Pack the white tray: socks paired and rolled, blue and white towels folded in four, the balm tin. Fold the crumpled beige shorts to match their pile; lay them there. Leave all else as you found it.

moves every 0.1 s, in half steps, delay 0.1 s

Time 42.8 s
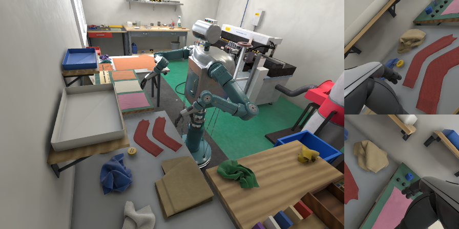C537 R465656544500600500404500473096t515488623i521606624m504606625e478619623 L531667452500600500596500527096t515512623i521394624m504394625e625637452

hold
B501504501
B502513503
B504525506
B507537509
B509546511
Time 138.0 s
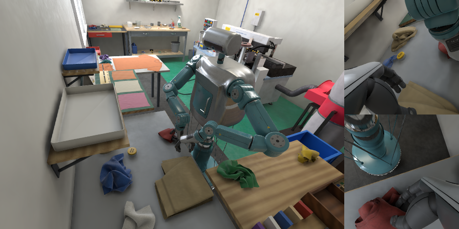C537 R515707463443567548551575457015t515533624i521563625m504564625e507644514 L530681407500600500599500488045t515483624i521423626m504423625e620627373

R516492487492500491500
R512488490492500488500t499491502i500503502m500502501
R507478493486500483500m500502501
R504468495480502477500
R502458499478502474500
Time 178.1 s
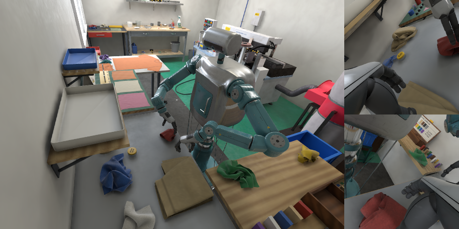C537 R508698470502600498575497434096t516487623i521606624m504607625e499653554 L530681407500600500599500488045t515483624i521423626m504423625e620627373

R500516500
R500518500
R500524500
R500528500
R500532500
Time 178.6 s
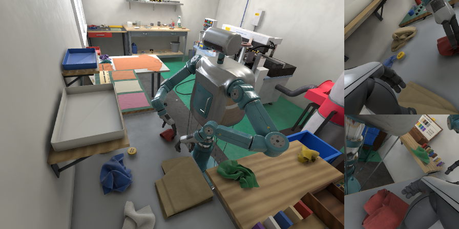C537 R508703470501600499575498434096t516487623i521606624m504607625e501654554 L530681407500600500599500488045t515483624i521423626m504423625e620627373

R500536500
R500538500
R500536500
R500524500
hold
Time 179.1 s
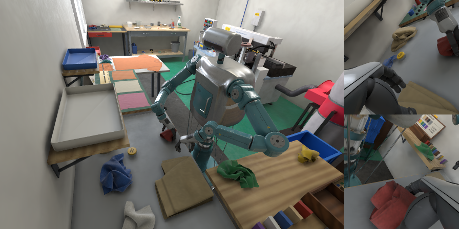C537 R508712470501600499575498434096t516487623i521606624m504607625e503657553 L530681407500600500599500488045t515483624i521423626m504423625e620627373

hold
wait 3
Rt500511502i500490502m500494500
Rt500516502i500484502m500489500
Rt499515501i500485501m500489500
Rt499511500i500490500m500488500
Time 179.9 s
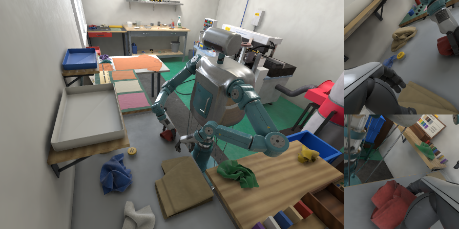C537 R508712470501600499575498434077t515502625i521591626m504597625e503657553 L530681407500600500599500488045t515483624i521423626m504423625e620627373

Rt500510500i500490500m500488500
Rt500512500i500490500m500488500
Rt500511500i500490500m500488500
Rt500510500i500489500m500488500
Rt500509500i500494500m500488500
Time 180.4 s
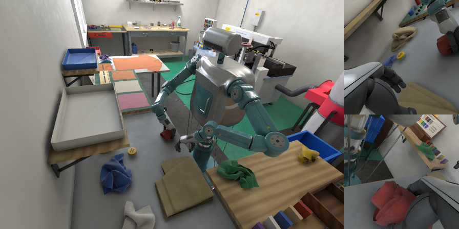C537 R508712471501600499575498434046t515517625i521576626m504578626e503657553 L530681407500600500599500488045t515483624i521423626m504423625e620627373

Rt500508500i500493500m500494500
Rt500504500m500495500
Rt500501499i500497499m500498499
Rt501506498i500494498m500496499
Rt501511498i500492498m500495499
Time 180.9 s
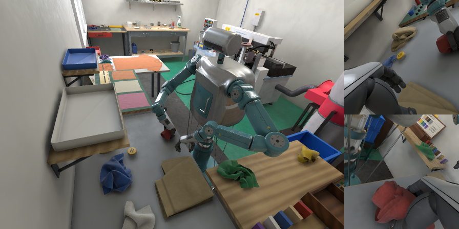C537 R508712470501600499575498434032t515522624i521569625m504570625e503657553 L530681407500600500599500488045t515483624i521423626m504423625e620627373

Rt501511498
hold
Rt500504499m500498500
Rt500501500i500499500m500499500
Rt500499501i500500501
Rt500498501
hold
Rm500499500
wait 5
Rt500499500
hold
hold
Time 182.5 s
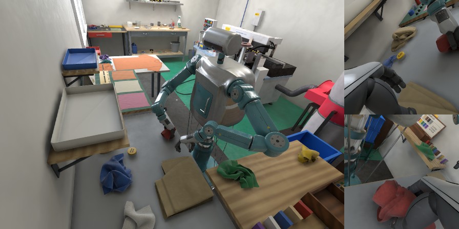C537 R508712470501600499575498434024t515526624i521564625m504566625e503657553 L530681407500600500599500488045t515483624i521423626m504423625e620627373

Rt500501500
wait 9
R500494500500502500500
R500486500
R498482501500502500500
R497480499500504500500
R497478499
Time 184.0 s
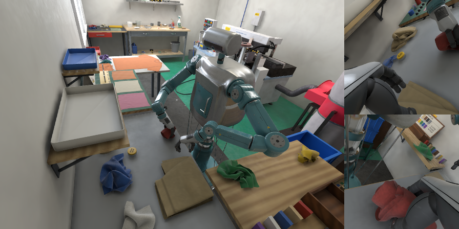C537 R508709471501600499574498432024t515526624i521564625m504566625e502656554 L530681407500600500599500488045t515483624i521423626m504423625e620627373

R498474501499504498500
R497472502499508498500
R494470502499512498500
R492468503499514498500
R491466504498514497500
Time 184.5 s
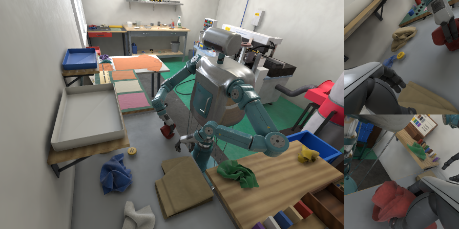C537 R506701471502600498568497427024t515526624i521564625m504566625e501655557 L530681407500600500599500488045t515483624i521423626m504423625e620627373

R491464504498514497500
R489464502496512498500
R492476503499508498500
hold
R500500500500500500500
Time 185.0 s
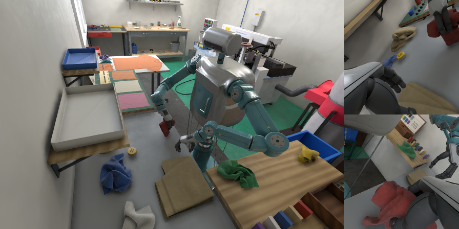C537 R504694472504600496561495421024t515526624i521564625m504566625e500653560 L530681407500600500599500488045t515483624i521423626m504423625e620627373

hold
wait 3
R497490502500506500500
R492480503497512499500
R487472506496518498500
R487468509496522498500
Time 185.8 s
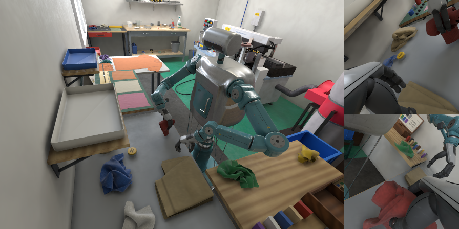C537 R503692472504600494556493418024t515526624i521564625m504566625e500653562 L530681407500600500599500488045t515483624i521423626m504423625e620627373

R484462508496524498500
R482460509496526498500
R482458509496526498500
R484460508496526498500
R483462507494524499500
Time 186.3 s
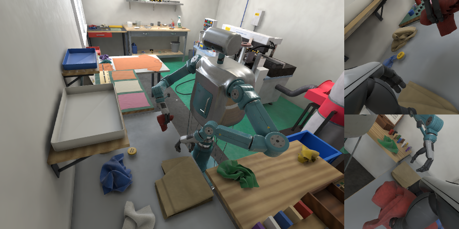C537 R499681474504599490536489407024t515526624i521564625m504566625e500651569 L530681407500600500599500488045t515483624i521423626m504423625e620627373

R486466507496522498500
R487470506497520499500
R489476505497516499500
R495486503
hold
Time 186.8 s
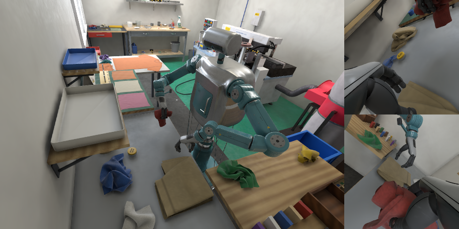C537 R496673476503599486519486403024t515526624i521564625m504566625e499649573 L530681407500600500599500488045t515483624i521423626m504423625e620627373

hold
hold
hold
B501500500
B502500500
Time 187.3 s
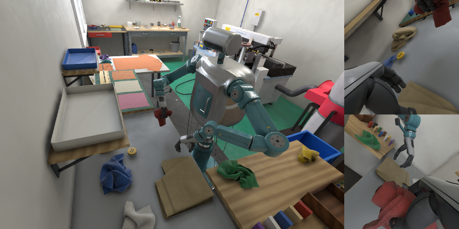C537 R496673476503599486519486403024t515526624i521564625m504566625e499649573 L530681407500600500599500488045t515483624i521423626m504423625e620627373

B504500500
B505500500
B506500500
B508500500
B509500500
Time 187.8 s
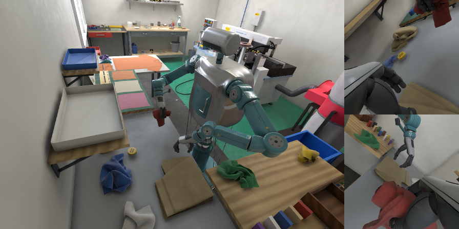C537 R493673475503599486519486403024t515526624i521564625m504566625e496649571 L527680406500600500599500488045t515483624i521423626m504423625e617627372

B509500500
B509500500
B510500500
B510500500
B510500500
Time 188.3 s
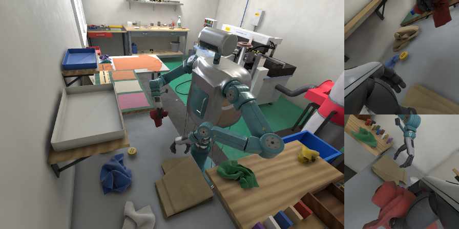C537 R488673473503599486519486403024t515526624i521564625m504566625e491649569 L522681404500600500599500488045t515483624i521423626m504423625e612627370

B509499500
B509499500
B508500500
B507501499
B505500499
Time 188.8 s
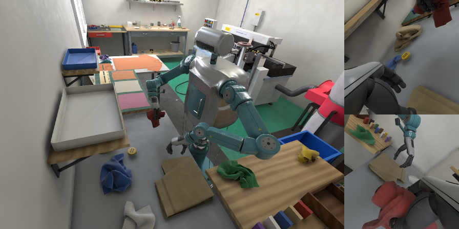C537 R483673471503599486519486403024t515526624i521564625m504566625e487649568 L518681403500600500599500488045t515483624i521423626m504423625e607627368

B504500500
B503500501
hold
hold
hold
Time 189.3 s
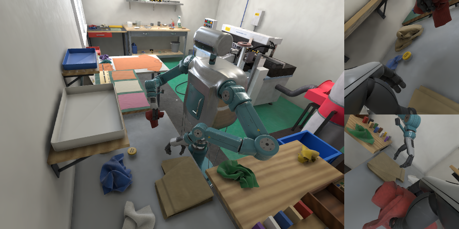C537 R482673470503599486519486403024t515526624i521564625m504566625e486649567 L517681402500600500599500488045t515483624i521423626m504423625e606627368

hold
hold
hold
R488476503497510499500
R476452507496522501500
R471440507494528502500
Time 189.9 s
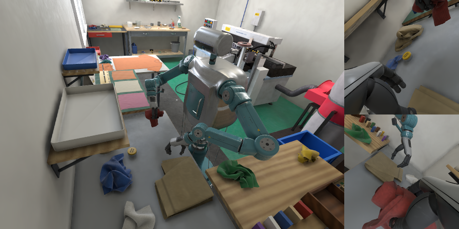C537 R480670471502599485514485402024t515526624i521564625m504566625e486649568 L517681402500600500599500488045t515483624i521423626m504423625e606627368

R473440506494526502500
R472440504494526502500
R470442505493526500500
R470442505493526500500
R470442505494526502500
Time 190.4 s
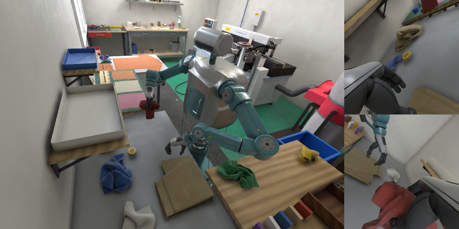C537 R471652472496598478487478403024t515526624i521564625m504566625e482643570 L517681402500600500599500488045t515483624i521423626m504423625e606627368

R472442504494526502500
R472444504496528501500
R472444504496528501500
R472442504494526502500
R473440506492524503500
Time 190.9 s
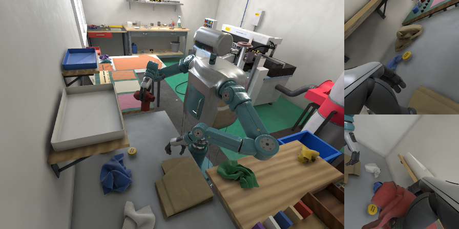C537 R463637473490596475464473411023t515526624i521564625m504566625e478638567 L517681402500600500599500488045t515483624i521423626m504423625e606627368

R473438506493524504500
R474436505493524504500
R474432505494524506500
R476432507494522506500
R476432507493522504500
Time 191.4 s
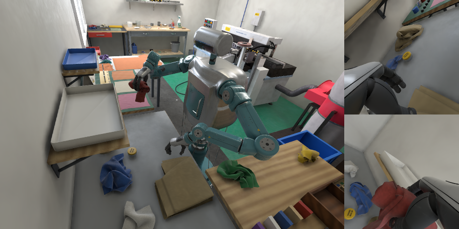C537 R456619475480594473447466422023t515526624i521564625m504566625e473630562 L517681402500600500599500488045t515483624i521423626m504423625e606627368

R474434505493524504500
R473438503494524506500
R472444502494524506500
R469450501494524506500
R467462498494522506500
